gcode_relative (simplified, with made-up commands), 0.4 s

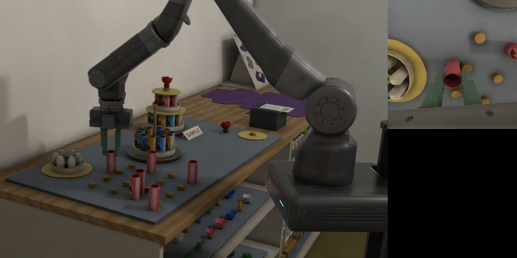R 583 -263 73, 0 0 -100, -98 17 0, 25. Base. Camera 524 1281 595, -11 -95 -28, -99 9 5

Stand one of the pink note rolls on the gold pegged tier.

G91 G1 X0.6 Y0.0 Z9.8 A0.0 B0.0 C0.0 S20.9
